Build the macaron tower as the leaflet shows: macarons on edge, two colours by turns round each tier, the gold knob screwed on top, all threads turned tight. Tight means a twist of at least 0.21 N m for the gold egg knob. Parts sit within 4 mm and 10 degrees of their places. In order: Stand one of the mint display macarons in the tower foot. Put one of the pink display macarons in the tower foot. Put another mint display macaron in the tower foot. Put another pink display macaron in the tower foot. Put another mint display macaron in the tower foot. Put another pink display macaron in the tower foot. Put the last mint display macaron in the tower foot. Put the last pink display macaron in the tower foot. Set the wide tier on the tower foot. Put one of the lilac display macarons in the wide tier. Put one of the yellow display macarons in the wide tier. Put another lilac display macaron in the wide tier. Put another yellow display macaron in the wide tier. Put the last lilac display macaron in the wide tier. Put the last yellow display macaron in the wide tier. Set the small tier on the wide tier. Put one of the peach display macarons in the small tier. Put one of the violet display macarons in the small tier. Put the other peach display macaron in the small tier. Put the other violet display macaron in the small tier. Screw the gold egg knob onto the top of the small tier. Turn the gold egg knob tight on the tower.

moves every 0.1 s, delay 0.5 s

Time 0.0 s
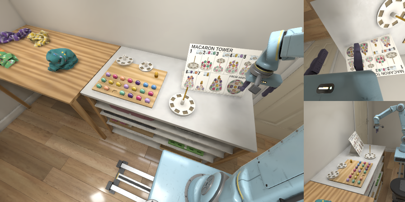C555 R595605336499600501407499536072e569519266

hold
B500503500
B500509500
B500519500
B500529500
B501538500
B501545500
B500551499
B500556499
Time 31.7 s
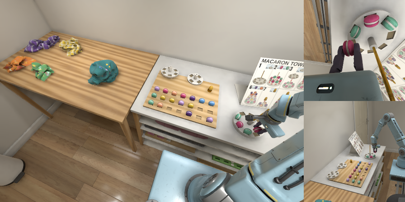C555 R639657315499600500485500599024e607540279

hold
hold
hold
R500507500501500500500
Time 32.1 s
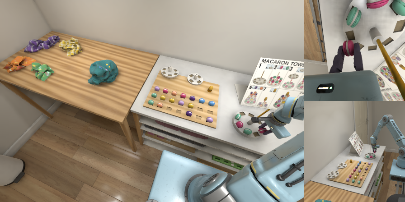C555 R644662315500600499484501599024e612544281

R501515500
R501520500501500501500
R500519500
R500514500
R499509500500500500510
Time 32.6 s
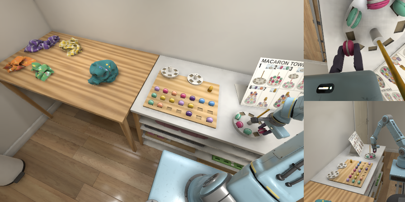C555 R644663315500600500484500599024e612545281

R500504500500500500508
hold
hold
hold
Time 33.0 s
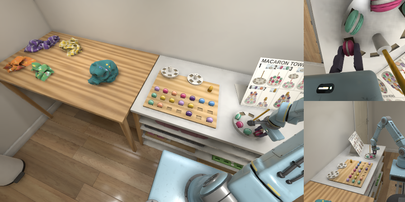C555 R644671315499600501484499599024e616550283

hold
R500491500
R499482499500500500504
R496476495
R491475494500501500500
R477479501
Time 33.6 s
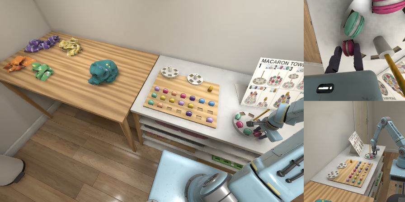C555 R644672315499600501484499599032e617550284

R461485510500502500500
R451492519500504500500
R446495525500505500500
R444497529499506500500
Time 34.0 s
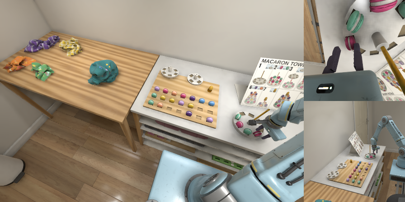C555 R643664314500600501484499599036e611543280

R445499529499507500500
R446500530500507500500e467498521
R445500530500507500500e467500520
R446500530500507500500
